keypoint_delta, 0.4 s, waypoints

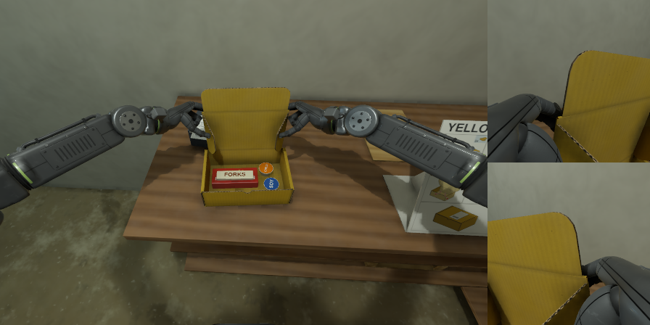R 96 409 464, -79 61 -5, -18 -16 97, 45, tips 11 10 105, 20 68 105, 6 67 105, -8 34 56, -18 33 50. L -89 410 464, 79 61 -5, -18 16 -97, 45, tips 10 -9 104, 20 -67 105, 5 -68 105, -8 -34 56, -18 -33 50. Base. Head 0 50. Camera 1420, 0 77 64, 100 0 0

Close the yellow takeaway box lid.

R493526437504519555495476527t503502500i500500500m499500500r500500500l500500500 L508526436496518557505474528t503497500i500500500m500500500r500500500l501500500 B500500500
